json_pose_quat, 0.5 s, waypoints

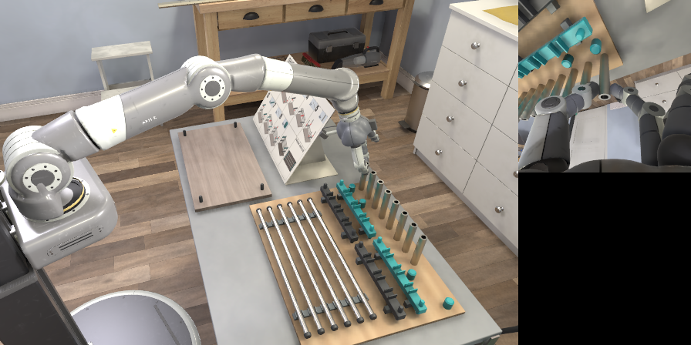R 877 -206 113, 24 -29 -93, 78 62 1, 15, tips 0 -20 176, 30 120 161, 0 18 178, -30 120 161. Base. Camera 49 -799 900, 45 62 -64, 81 -59 -1
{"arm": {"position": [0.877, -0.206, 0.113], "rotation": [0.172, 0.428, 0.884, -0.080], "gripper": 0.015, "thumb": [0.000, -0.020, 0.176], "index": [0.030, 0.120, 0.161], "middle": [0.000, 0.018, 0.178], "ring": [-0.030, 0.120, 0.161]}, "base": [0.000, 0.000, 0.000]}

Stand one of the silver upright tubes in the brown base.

{"arm": {"position": [0.876, -0.205, 0.166], "gripper": 0.000, "thumb": [0.000, -0.008, 0.171], "index": [0.030, 0.106, 0.171], "middle": [0.000, -0.002, 0.170], "ring": [-0.030, 0.106, 0.171]}}
